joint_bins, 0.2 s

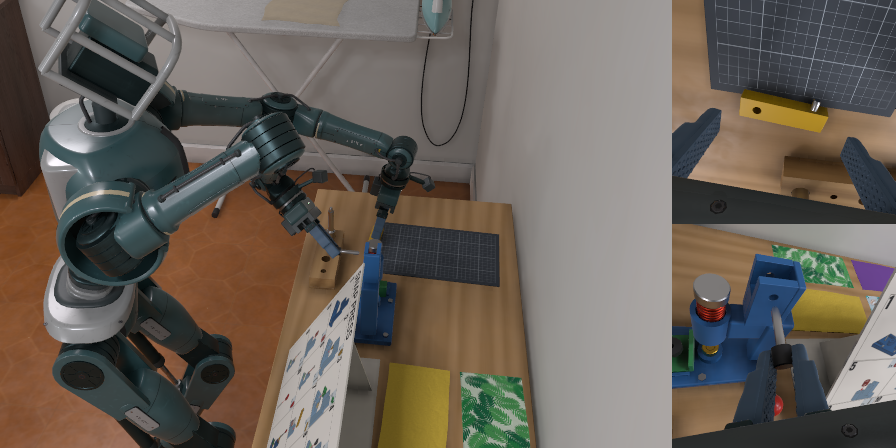R joints 118 -8 -127 108 -100 90 -68, 438 -57 206, 60 -52 -62, -21 -84 50, 15. L joints 77 15 -90 38 -95 90 3, 587 206 70, -18 8 -98, -36 -93 -1, 103. Torso joints 388. Base. Camera 297 -1214 1173, 10 79 -61, 99 -12 1

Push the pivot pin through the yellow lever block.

128 128 128 128 128 128 128 0 127 127 128 126 128 128 128 240 128 128 128 128
